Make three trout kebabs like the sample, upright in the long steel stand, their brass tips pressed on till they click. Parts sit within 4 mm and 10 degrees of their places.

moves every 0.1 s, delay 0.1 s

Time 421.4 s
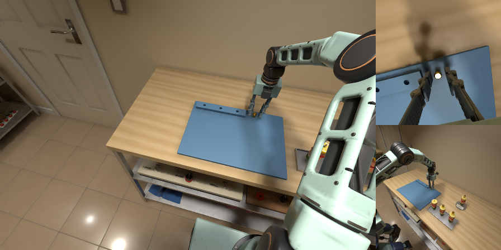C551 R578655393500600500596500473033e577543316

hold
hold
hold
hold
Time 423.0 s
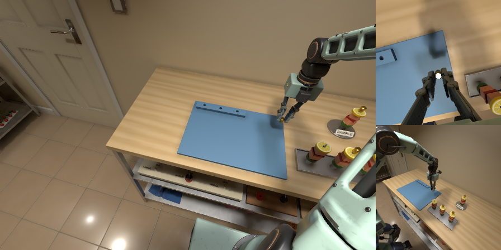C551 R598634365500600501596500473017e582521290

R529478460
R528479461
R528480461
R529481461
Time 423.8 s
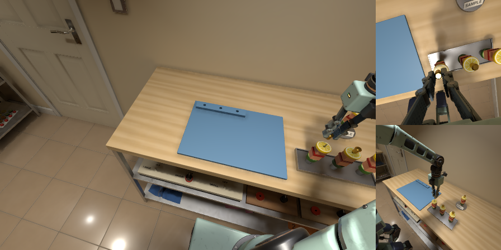C551 R618620336500600500596500473017e579511268

hold
hold
R499503498
R498507495
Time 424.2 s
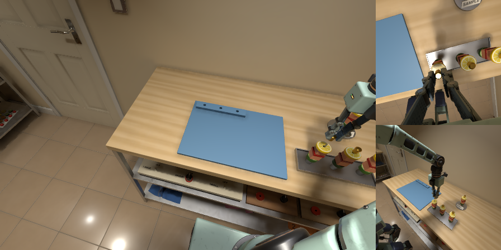C551 R619620336500600500596500473017e579511268

R498508495
R499507497
R500507499
R500509500
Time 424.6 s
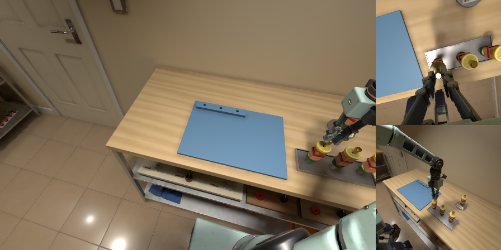C551 R618623334500600500596500473017e579511268

R499509500
R499508500
R500508500
R500508500
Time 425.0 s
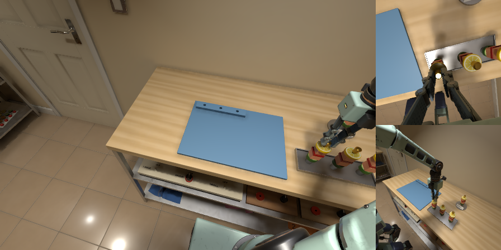C551 R618626334500600500596500473017e580512269

R500511500
R500513499
R500513499
hold
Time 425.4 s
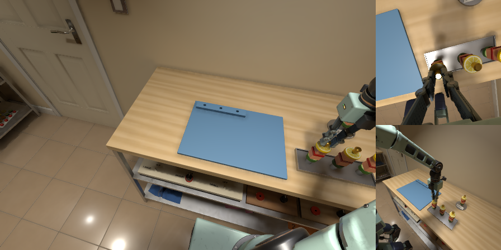C551 R618628335501600501596499473017e581512269

R499509499
hold
R499507499
R500503499
R500498499
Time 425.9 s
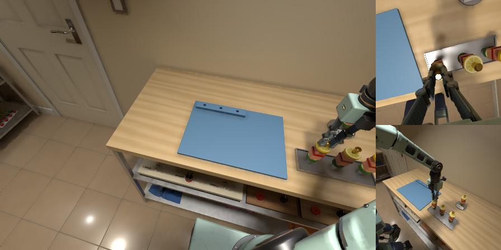C551 R618628334501600500596499473017e581512269

R500496499
R500494500
hold
hold
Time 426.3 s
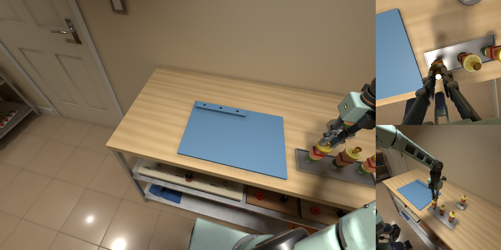C551 R618626334500600500596500473017e580512269

hold
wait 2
R499502500
R499505500
hold
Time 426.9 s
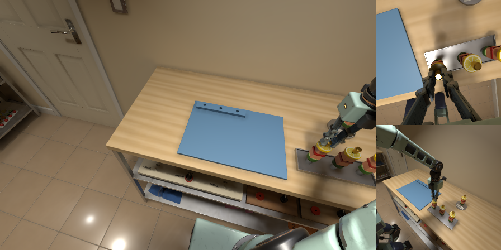C551 R618627334500600500596500473017e580512269

R500501500
hold
hold
R500500500500500500533
hold
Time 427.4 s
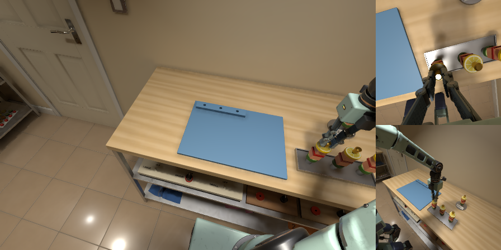C551 R618628334500600500596499473019e580512269

hold
hold
hold
hold
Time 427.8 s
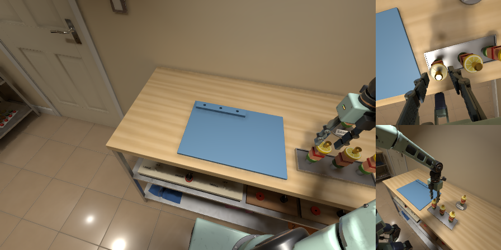C551 R618628334500600500596499473050e580512269

R500495500
R500485500e498497494
R499474496
R498465491
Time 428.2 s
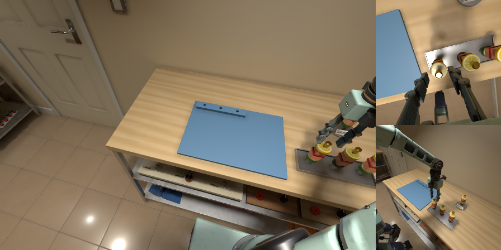C551 R618622334501600500596499473050e578510267

R496461486
R494463482
R495469482
R496478486
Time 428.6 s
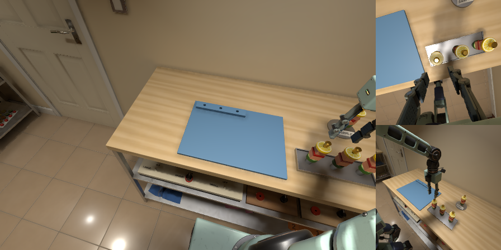C551 R616608328501600500596499473050e570506262

R498488491499500501500
hold
hold
hold
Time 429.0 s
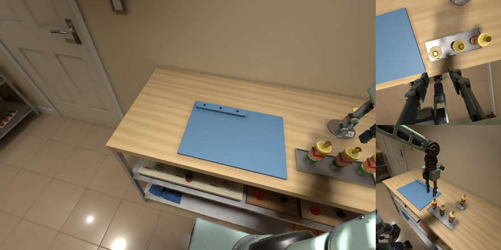C551 R615603324500600500596500473050e564503259

hold
hold
hold
hold
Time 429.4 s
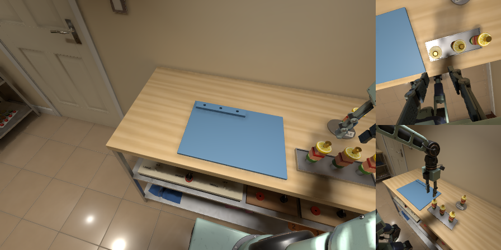C551 R615603325500600500596500473050e565504259

hold
hold
hold
hold
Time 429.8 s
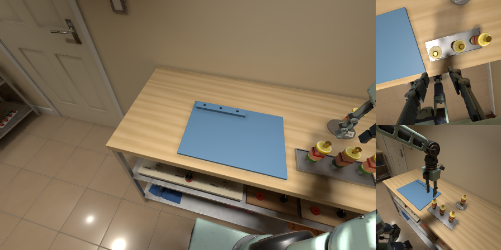C551 R615603325500600500596500473050e565504259

done
